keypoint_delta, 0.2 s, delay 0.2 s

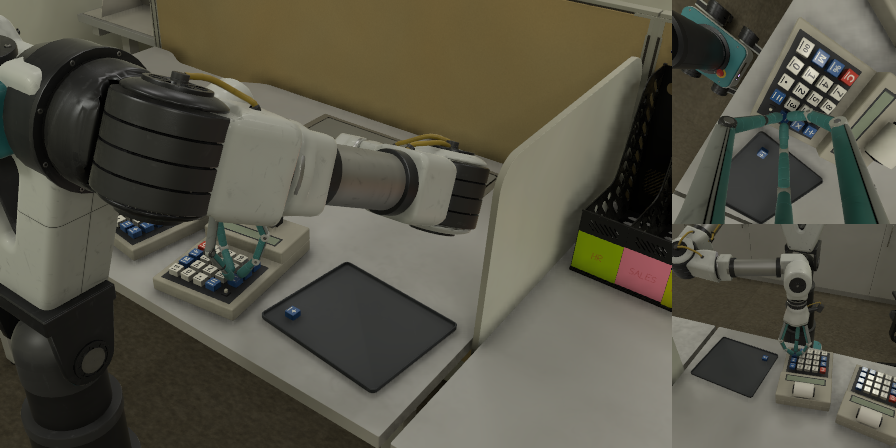R -160 762 1021, 0 100 0, 50 0 86, 9, tips 0 -9 199, 10 6 200, -9 5 200. Camera 821, 1 55 84, 100 -1 0

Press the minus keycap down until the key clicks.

R500514500505500508496500493t500507500i492496500m505496500
